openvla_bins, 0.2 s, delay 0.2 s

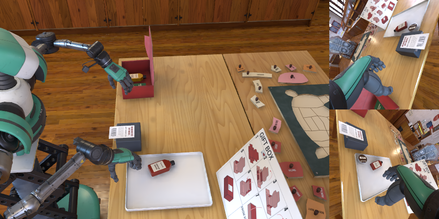R -146 226 1123, 14 81 57, 66 -50 56, 66, tips 15 6 125, 21 87 126, 4 87 125, -12 88 121, -27 87 110. L -212 -98 1486, 9 64 77, -86 -35 38, 62, tips 15 -8 125, 21 -85 125, 4 -86 126, -12 -86 121, -28 -88 109. Base. Camera 1892, -1 -75 -66

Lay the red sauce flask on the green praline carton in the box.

128 128 128 128 128 128 175 128 128 128 128 128 128 128 128 128 128 128 128 128 128 128 128 128 128 128 128 128 168 128 128 128 128 128 128 128 128 128 128 128 128 128 128 128 128 127 128
